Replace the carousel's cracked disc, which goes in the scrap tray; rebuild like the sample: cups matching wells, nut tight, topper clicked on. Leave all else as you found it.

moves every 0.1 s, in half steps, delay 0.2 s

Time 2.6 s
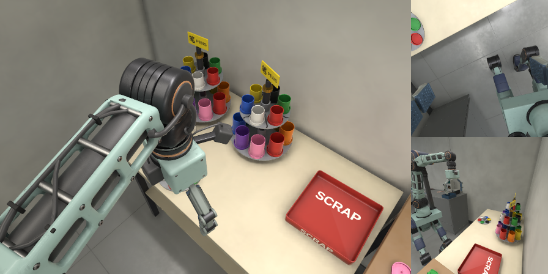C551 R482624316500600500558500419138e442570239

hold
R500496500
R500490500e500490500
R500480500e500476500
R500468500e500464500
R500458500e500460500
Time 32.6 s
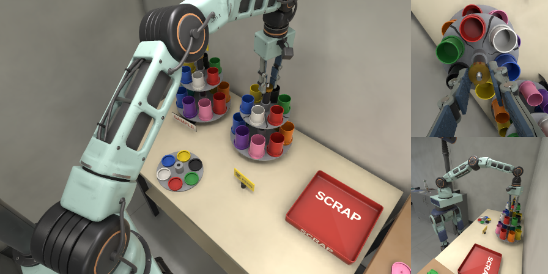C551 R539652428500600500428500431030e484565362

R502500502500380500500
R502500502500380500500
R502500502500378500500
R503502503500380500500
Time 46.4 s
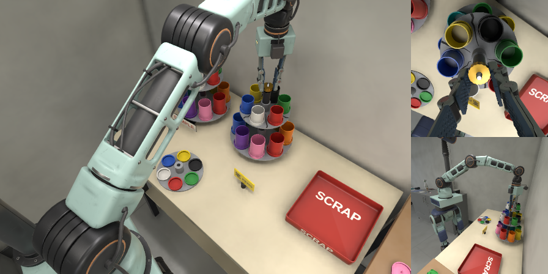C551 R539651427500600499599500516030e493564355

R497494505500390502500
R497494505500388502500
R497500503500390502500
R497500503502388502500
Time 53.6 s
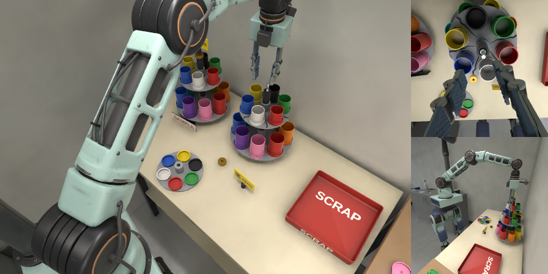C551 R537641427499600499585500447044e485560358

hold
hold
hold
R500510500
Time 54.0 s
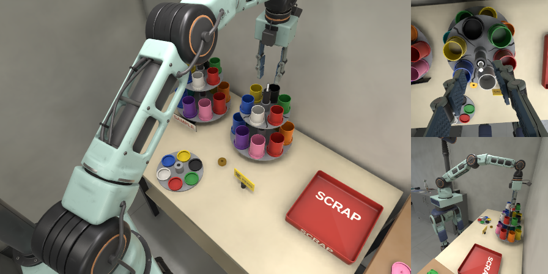C551 R539642428500600500584500446044e486563359

R500522498
R501540496
R501552496
R501558496
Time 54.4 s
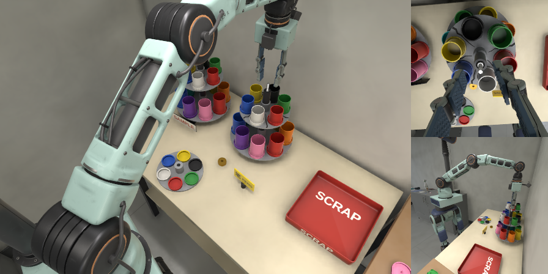C551 R539647428500600500584500446044e486564359

R502554498
R500540500
R500526500500500500466
R500514500
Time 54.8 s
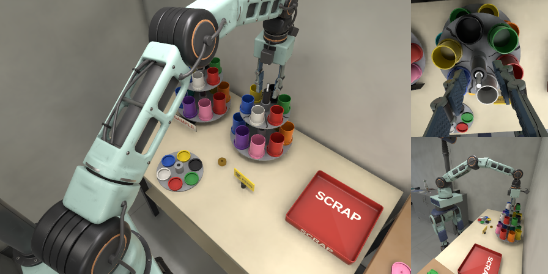C551 R539657427500600500584500446044e487566360

hold
R500502500
hold
hold
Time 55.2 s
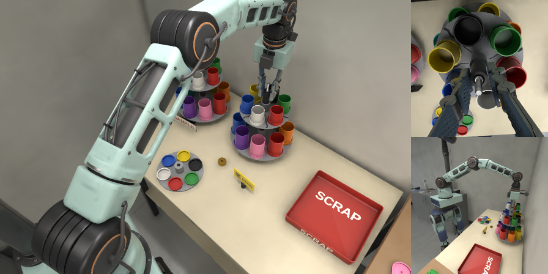C551 R539660427500600500584500446023e487567361

hold
hold
R500486500
R500468500
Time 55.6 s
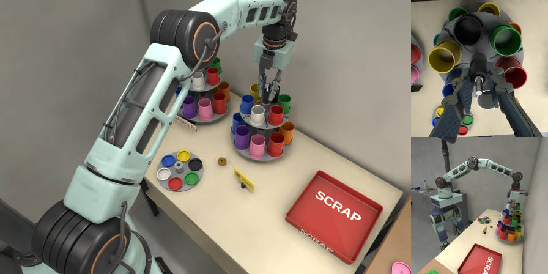C551 R539660427500600500584500446022e487567361

R500446500
R500434500
R500428500
R500428500
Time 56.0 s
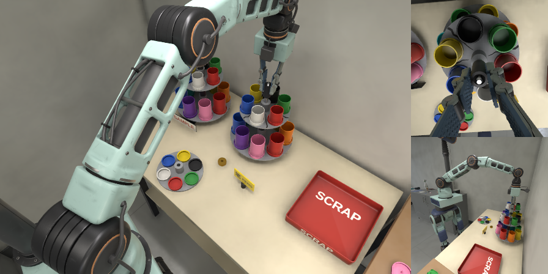C551 R539650427500600500584500446021e486564359

R501438496
R501452487
R504476460
R507504431500502500500
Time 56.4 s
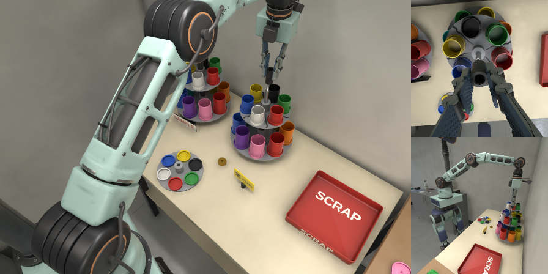C551 R539637427500600500584500446021e486561357

R509534410500506500500e480438457
R511556399500510500500e485448460
R509574402500512500500e495466468
R509584410498512500500
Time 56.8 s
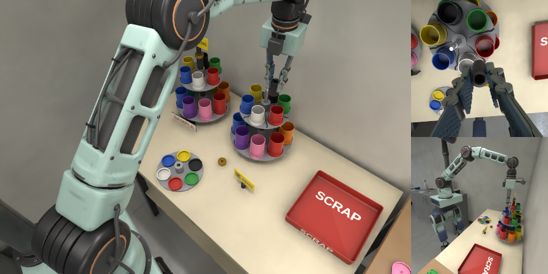C551 R541640411500600500583500444021e484550350

R507596421498514500500
R506600433500514500500
R504606444500512500500
R503614450498512500500
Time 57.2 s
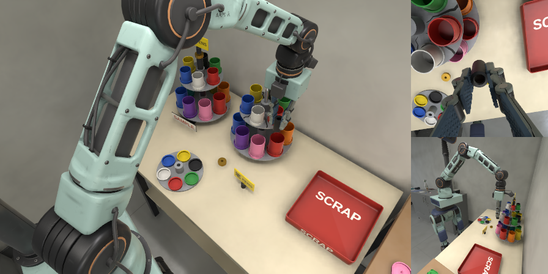C551 R543660393500600500577500436021e484545345

R504616462500514500500
R502618471500512498500
R502612479500508498500
R501600487500506500500
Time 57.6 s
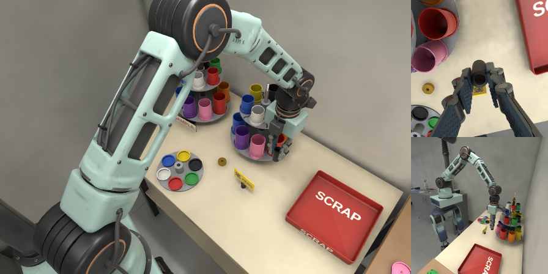C551 R544688382500600500570500428021e493556348

R501570496
R500544498
R500518500502500498500
hold
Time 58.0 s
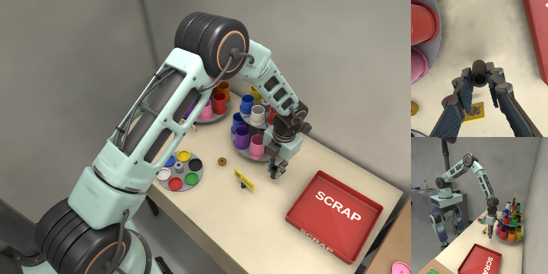C551 R544704381499600499568500426021e499566352

hold
hold
R498508500
R498518498
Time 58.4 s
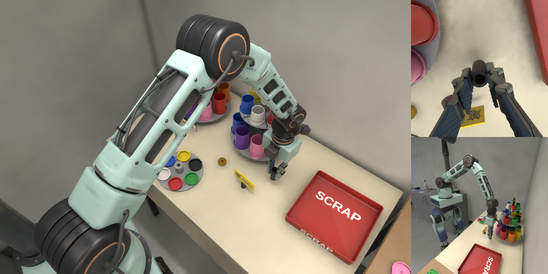C551 R544705381500600500568500426021e499566352

R498524498
R500526500
R502524500
R500520500500500500523
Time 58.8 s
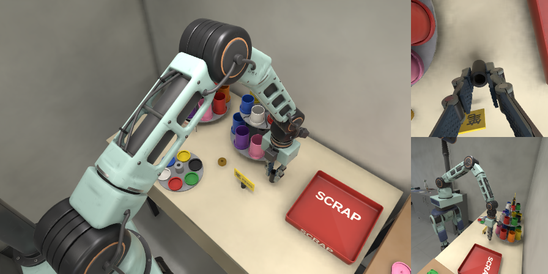C551 R544710381500600500568500426021e500569353

R500512500
R500506500
hold
R500502500
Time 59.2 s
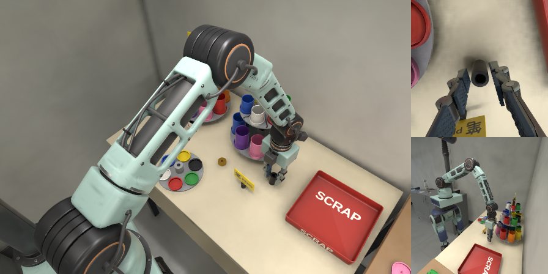C551 R544713381500600500568500426045e501572353

hold
hold
R500486500
R500468500e485476499
R498442500
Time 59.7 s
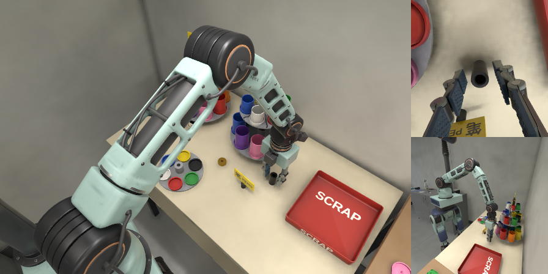C551 R544713381500600500568500426045e501572353

R496422501500498500500
R491400504500494500500
R481388508500488500509
R468386515498482500500
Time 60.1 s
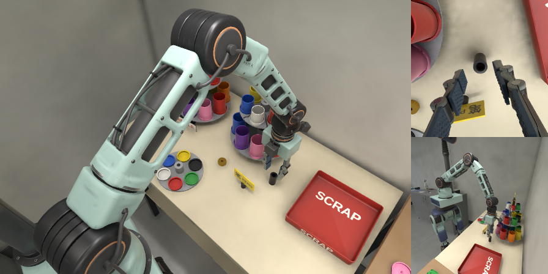C551 R544699381500600500568500427045e497563352

R456388524498478502500
R449398538498478502500
R446412553498478500500
R449424577500476500500
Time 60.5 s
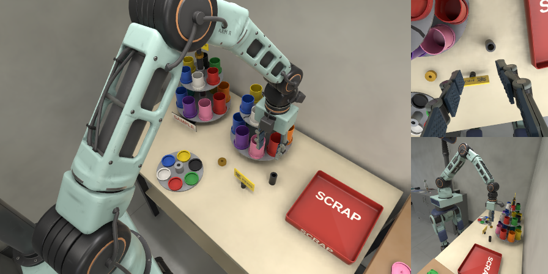C551 R534672386500600500579500439054e483544344

R457440593500476502500
R474460608498476502500
R488476613498478500500
R498490611500484500500e504560556
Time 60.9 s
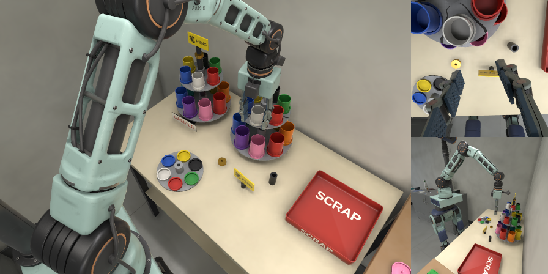C551 R525658405500600500589500454054e477543347

R501498598502490500500
R500500574
R497502544
R498500519
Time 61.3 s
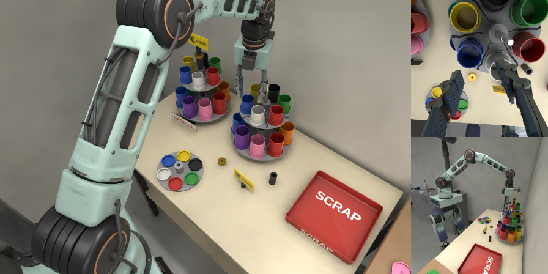C551 R525656426500600499592499462054e478556358

hold
hold
hold
R500500500
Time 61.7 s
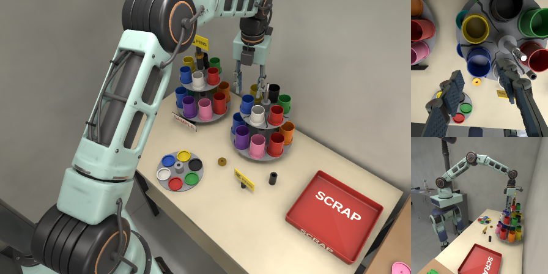C551 R524656428500600500592500462054e478558359

R500502500
R500508500
R500518500
R500532500
R500540500
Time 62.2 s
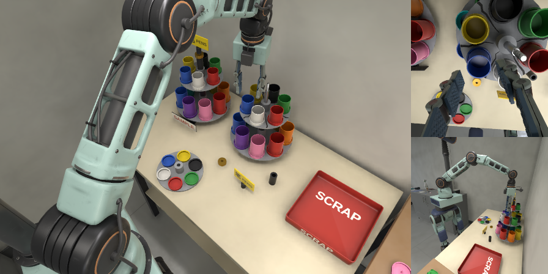C551 R524657428500600500592500462053e479558359

R500534500
R500522500500500500485
R500512500
R500506500
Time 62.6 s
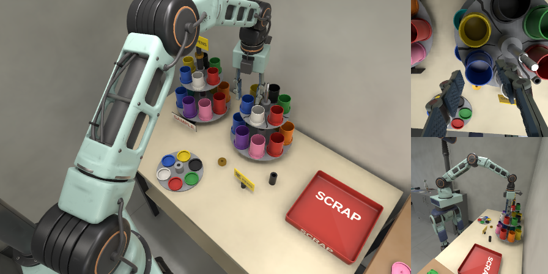C551 R524665428500600500592500462054e480561361

hold
hold
hold
hold
R500488500
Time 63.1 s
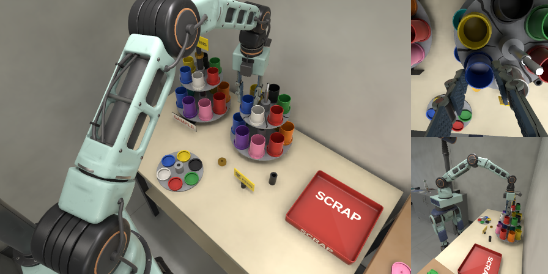C551 R524666428500600500592500462041e480561361

R498476500
R489460498
R476456493500498500500
R447470483500496500500
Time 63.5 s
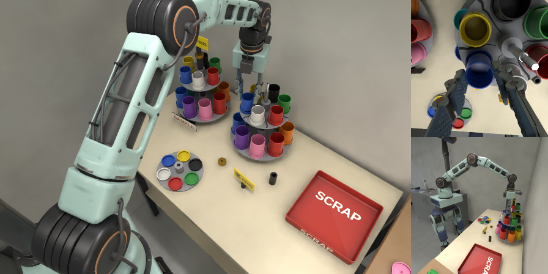C551 R524662428500600500592500462041e479560360

R419494475500494500500
R403514470500490500500
R399530467498484500500
R401540468498484500500
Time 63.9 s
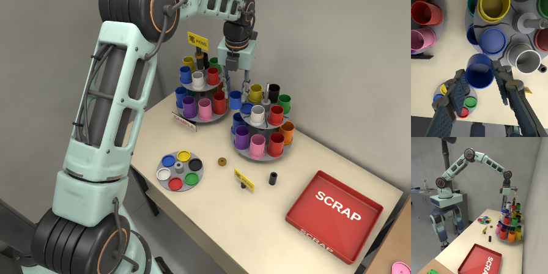C551 R511658424501600501594500465041e473551356

R399546471498484502500
R403548470500484502500
R405552469500482500500
R408554471498482500500e459500509
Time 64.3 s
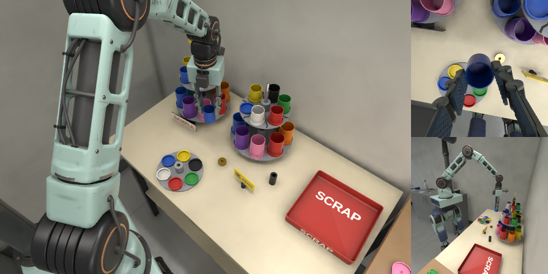C551 R489667417500600500597500477041e463544353

R406558471498484500500
R410562471500484500500
R414562472500486502500
R425556475500490502500
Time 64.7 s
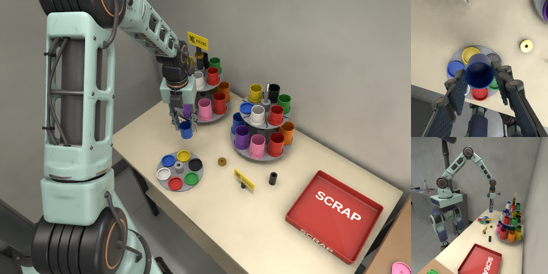C551 R466681410501600500600499491041e453544355

R437552481500494500500
R454540485
R474522491
R489510496
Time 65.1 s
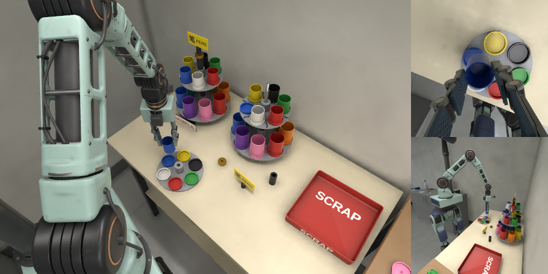C551 R453692406501600500600499496041e447547358

hold
hold
hold
R500508500
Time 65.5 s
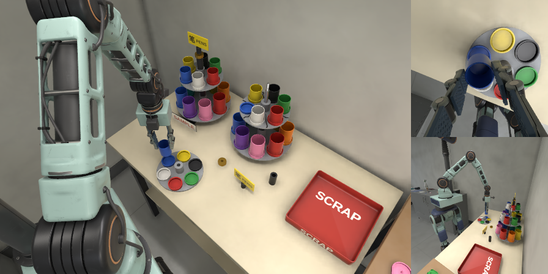C551 R451694405500600500600500496041e445549360

R500520498
R500538498
R500550500
R500548500
R502538500
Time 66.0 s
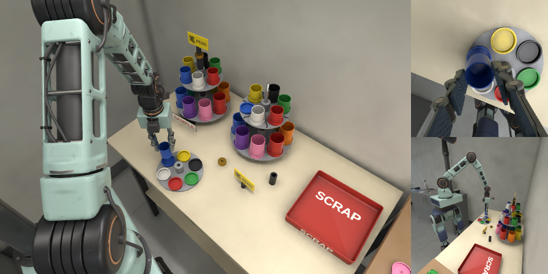C551 R450698405500600500600500496041e446552362

R502528500
R500520500500500500512
R500510500
R500504500
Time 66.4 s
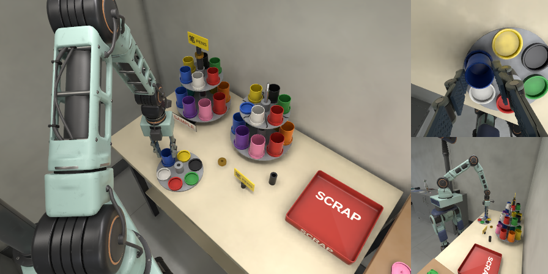C551 R451708405500600500600500496041e446559367

hold
hold
hold
hold
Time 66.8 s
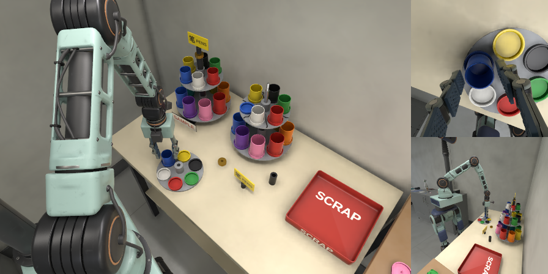C551 R451709405500600500600500496053e447560367

hold
R500486500
R500468500
R508442500
R519422502
R542408505
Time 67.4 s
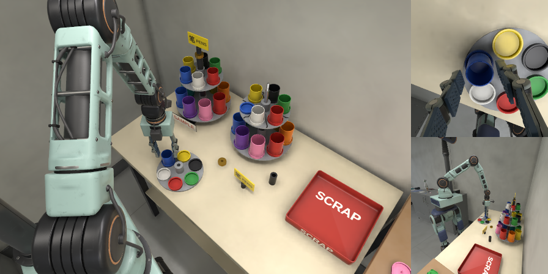C551 R451704405500600500600500496053e447554364

R563408507498502500500
R580414511498512500500
R587422512500522500500
R595428512500534500500
